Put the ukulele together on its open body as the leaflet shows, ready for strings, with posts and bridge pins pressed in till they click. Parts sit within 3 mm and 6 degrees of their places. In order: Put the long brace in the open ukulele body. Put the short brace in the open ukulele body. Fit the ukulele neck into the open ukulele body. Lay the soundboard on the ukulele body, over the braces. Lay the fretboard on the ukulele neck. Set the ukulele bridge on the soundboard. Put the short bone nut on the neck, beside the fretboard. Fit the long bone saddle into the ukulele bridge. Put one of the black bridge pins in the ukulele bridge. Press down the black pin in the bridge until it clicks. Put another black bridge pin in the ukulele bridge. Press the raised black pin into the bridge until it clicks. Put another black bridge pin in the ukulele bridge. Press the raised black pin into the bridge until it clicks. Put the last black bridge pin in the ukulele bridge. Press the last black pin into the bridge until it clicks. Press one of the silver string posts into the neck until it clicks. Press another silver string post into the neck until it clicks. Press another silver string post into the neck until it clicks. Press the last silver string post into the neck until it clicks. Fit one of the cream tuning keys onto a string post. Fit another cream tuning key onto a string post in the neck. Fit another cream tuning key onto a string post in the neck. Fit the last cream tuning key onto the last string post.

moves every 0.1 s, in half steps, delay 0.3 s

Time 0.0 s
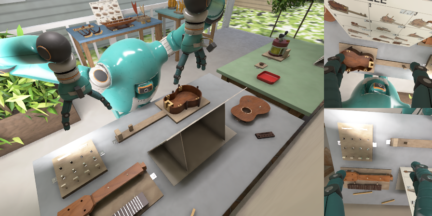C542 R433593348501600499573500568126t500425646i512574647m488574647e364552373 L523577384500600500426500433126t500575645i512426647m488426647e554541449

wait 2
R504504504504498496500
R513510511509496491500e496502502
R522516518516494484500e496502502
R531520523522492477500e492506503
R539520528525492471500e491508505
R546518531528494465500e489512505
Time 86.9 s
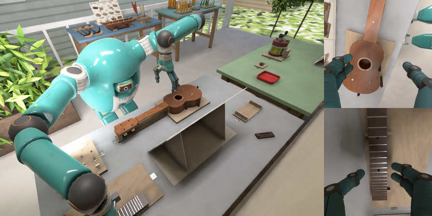C542 R456645283500600500440499580053t500465645i512534647m488534647e396589327 L501619427500600499426501567101t500559645i512442647m488442647e546559487

hold
R502500500
R502506500500502500500
R500518502500504500500
R498526502500504500500
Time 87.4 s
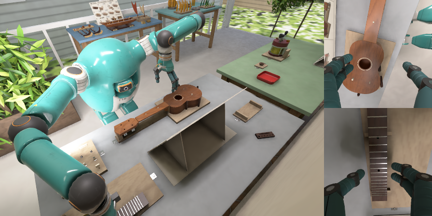C542 R456645283500600500440500580053t500465645i512534647m488534647e396590327 L501619427500600499426501567101t500559645i512442647m488442647e546559487

R498524502
R500522502
R500520500
R500514500
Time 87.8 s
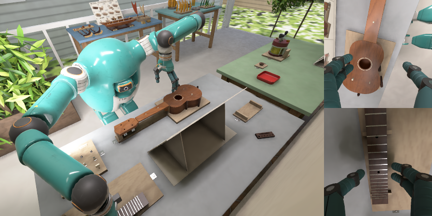C542 R456649284500600500441500581053t500465645i512534647m488534647e396591327 L501619427500600499426501567101t500559645i512442647m488442647e546559487

hold
hold
Rt500504500i500496500m500495500
Rt500505500i500495500
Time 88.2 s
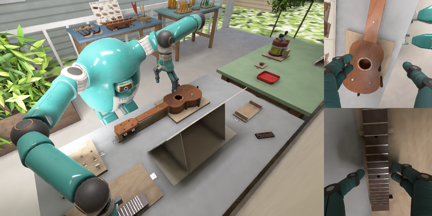C542 R456653284500600500442500581053t500465645i512534647m488534647e396593327 L501619427500600499426501567101t500559645i512442647m488442647e546559487

Ri500495500m500495500
Rt500505500i500494500m500495500
Rt500505500i500494500m500494500
Rt500505500i500494500m500494500
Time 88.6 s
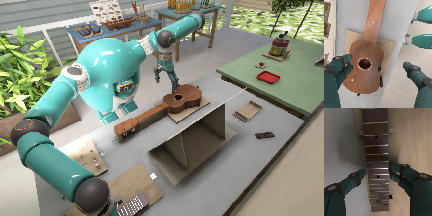C542 R456653284500600500442500581046t500468645i512531647m488531647e396593327 L501619427500600499426501567101t500559645i512442647m488442647e546559487

Rt500501500i500499500m500499500
Rt500505499i500496499m500496499
Rt500510498i500493498m500493498
Rt500512496i500491497m500491497
Rt500511497
Rt500512497i500491498m500490498
hold
Rt500512497
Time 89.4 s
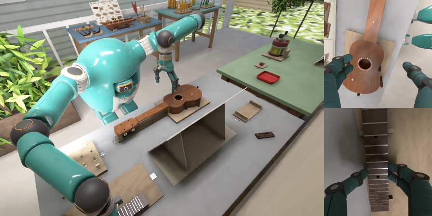C542 R456653284500600500442500581038t500472645i512526647m488527647e395593327 L501619427500600499426501567101t500559645i512442647m488442647e546559487

hold
R500498500 L500498500
R500484504 L506484501500498500500
R499470512 L515468504500494500500
R494456537 L538458512500486500500
R487450564 L560456517500478500500
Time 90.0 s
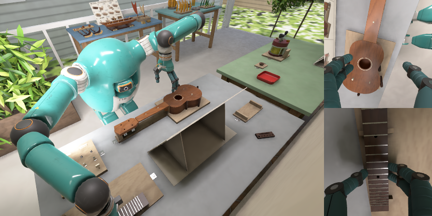C542 R456652284500600500442500581037t500472645i512526647m488527647e395593327 L501618427500600499426500567101t500559645i512442647m488442647e546559487

R484448588 L579462521500472500500
R484450605e443462511 L585474524502470500500e500504556
R489458614502498500500e455466511 L577492521502474500500
R496464619e469476510 L560506515500478498500
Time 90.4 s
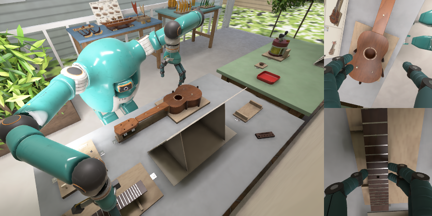C542 R454643294500600499442501581037t500472645i512526647m488527647e389589328 L511609429500600499418501557101t500559645i512442647m488442647e546558495

R504474620e485486506 L537518510500486498500
R512478621e502488502 L517520506500492500500
R522482620 L504512502
R532488619
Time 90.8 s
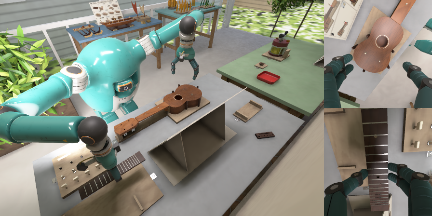C542 R452634319500600499441501581037t500472645i512526647m488527647e379582330 L526608433500600499409500541101t500559645i512442647m488442647e546560505

R540494618
R548494615e580500493
R555500610e599498499
R561502608502498500500
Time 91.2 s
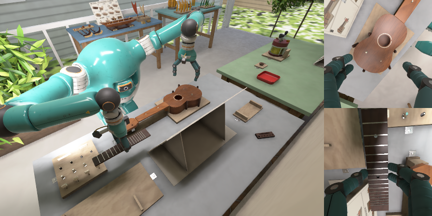C542 R458631346500600499441501581037t500472645i512526647m488527647e383580329 L527611434500600499408500539101t500559645i512442647m488442647e546561506

R566504605
R570506601
R571506594500500500500
R573508588e610496546
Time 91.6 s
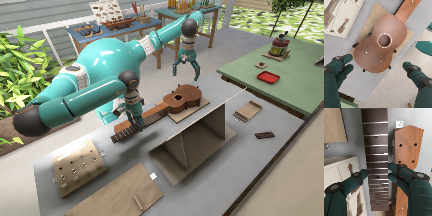C542 R470631370500600500440500580037t500472645i512526647m488527647e405581329 L527610434500600499408500539101t500559645i512442647m488442647e546561506

R565512575
R555512560
R539512540
R525508523
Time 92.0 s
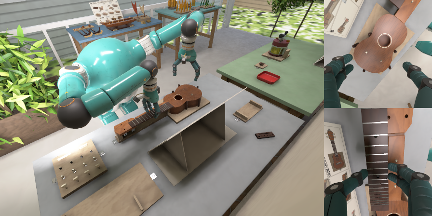C542 R486633390500600499440500580037t500472645i512526647m488527647e431581337 L527610434500600499408500539101t500559645i512442647m488442647e546561506

R511504511
hold
R500500500
hold
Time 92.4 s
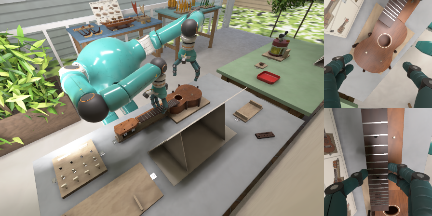C542 R493635398500600500440500580037t500472645i512526647m488527647e443583344 L527611434500600499408500539101t500559645i512442647m488442647e546561506

hold
R493502511
R484504522502498498500
R479506529
R479508527
R484510522
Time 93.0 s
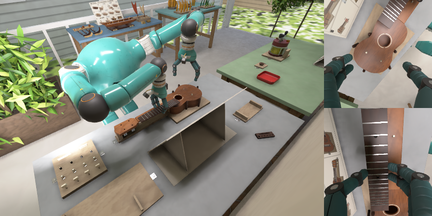C542 R493635399500600500440500580037t500472645i512526647m488527647e443583344 L527611434500600499408500539101t500559645i512442647m488442647e546561506

R491510513
R497506506
R498502502
hold
